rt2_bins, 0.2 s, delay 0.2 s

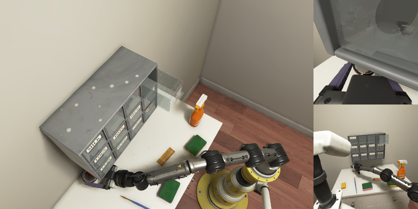R 675 494 90, 89 28 -35, 31 -95 1, 70. Camera 310 578 1090, 25 -45 -85, -87 -50 1

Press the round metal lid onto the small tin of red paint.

0 128 128 127 128 128 128 64
